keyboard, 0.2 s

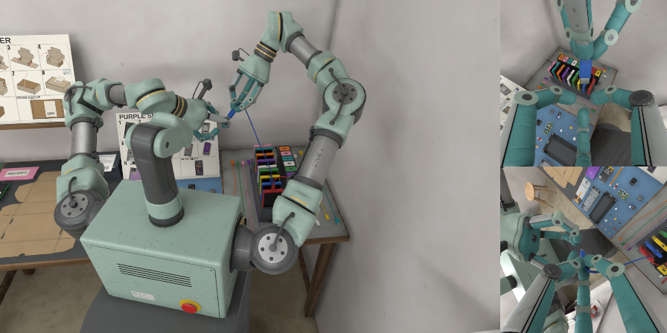R -32 481 821, -47 84 -27, 83 53 16, 0, tips 0 -5 148, 8 3 148, -7 4 148. L -75 536 796, 66 63 42, 73 -41 -55, 22, tips 0 20 133, 17 -11 133, -15 -9 132. Base. Camera 1002, 1 66 75, 100 -2 0

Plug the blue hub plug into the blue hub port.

R> d25 f25 w11 k2 e14 l4 L> a9 f28 s3 k6 q9 j3
